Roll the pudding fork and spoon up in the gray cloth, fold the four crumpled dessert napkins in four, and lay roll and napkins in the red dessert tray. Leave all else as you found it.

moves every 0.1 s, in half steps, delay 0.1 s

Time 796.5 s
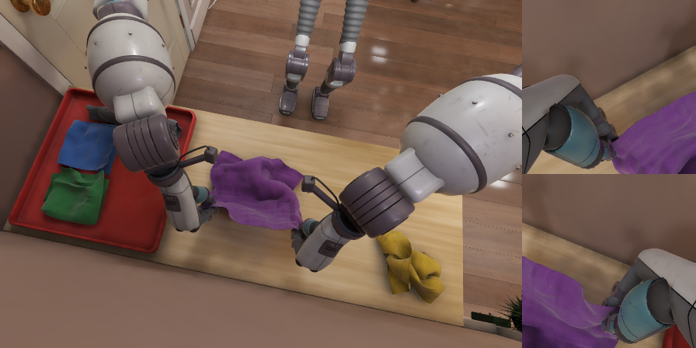C574 R473672281533591524484531406000t519554652i532563655m503560654e428622403 L526669264488593535527469591000t518447653i530437655m505436655e628583339

hold
hold
hold
R499502498 L499502498
Le494494500
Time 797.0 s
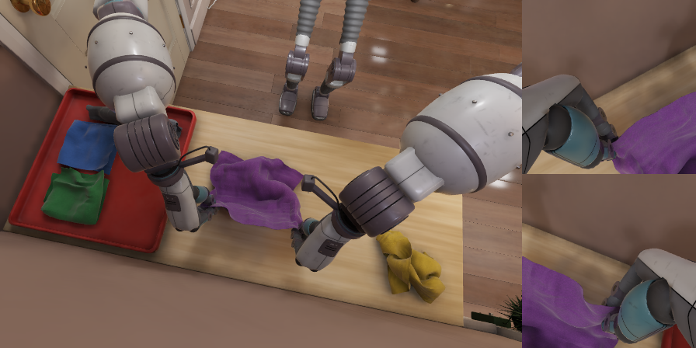C574 R473672281532591524483531406000t519554652i532563655m503560654e428622403 L526669264488593535527469591000t518447653i530437655m505436655e628583339

hold
hold
hold
hold
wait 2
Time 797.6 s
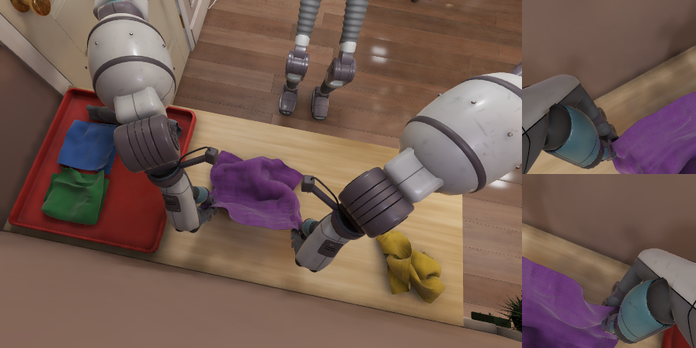C574 R473672280532591524483531406000t519554652i532563655m503560654e428622403 L526669264488593535527469591000t518447653i530437655m505435655e627582339

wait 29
R505488513496500501500 L506488515498500501500
R510476528494500500500e474486529 L511474530494500500500
R515462541492500501500 L518460543492500501500
R517456547490500502500 L520454550491500503500
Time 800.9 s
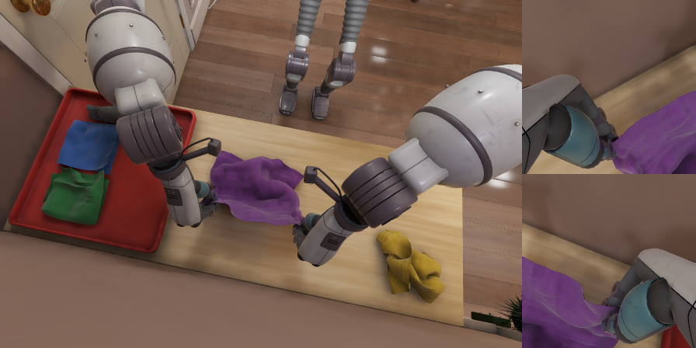C574 R474669284532592522483528406000t519554652i532563655m503560654e426621406 L527666267488594532527472592000t518447653i530437655m505435655e631579339

R519454551490500502500 L522450554491500503500
R519456553490500502500 L523450556491500503500e556436520
R523452556488500502500 L522448560490500502500
R521450558488498502500 L525446563488500502500
